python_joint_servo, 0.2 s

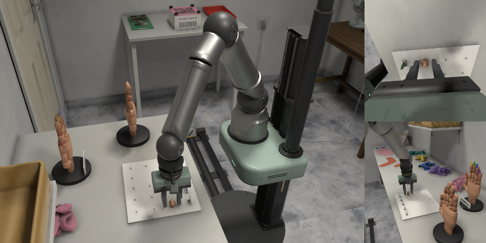R joints -28 29 11 112 -8 41 135, 419 284 30, 0 0 -100, 100 -3 0, 34. Torso joints 416. Camera 561 989 841, -20 -79 -58, -97 24 0
arm.servo_j([-0.486, 0.498, 0.193, 1.950, -0.140, 0.707, 2.361])
arm.gripper.move(0.034)
torso.move(0.416)

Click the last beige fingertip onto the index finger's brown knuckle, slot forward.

arm.servo_j([-0.488, 0.504, 0.191, 1.953, -0.143, 0.697, 2.362])
